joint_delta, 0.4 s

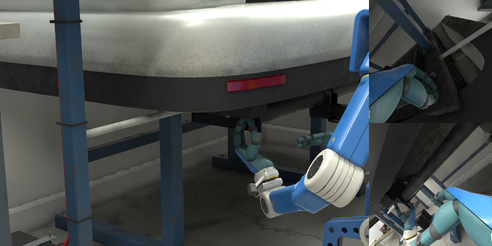R joints -26 18 -35 123 85 -15 6, 346 47 97, 12 99 0, 99 -12 0, 96, tips 15 -12 123, 21 106 124, 4 106 125. L joints 4 43 -46 93 48 79 161, 450 246 188, -1 0 100, -95 31 -1, 7, tips 15 -36 123, 23 -58 124, 6 -57 124. Torso joints 109. Base. Camera -427 1580 547, 62 -75 -22, -78 -63 -2

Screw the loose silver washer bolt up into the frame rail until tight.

R500500500500499500501500i500500501 L471249654439527566047493t503478491i498510496m499508496 B500500500
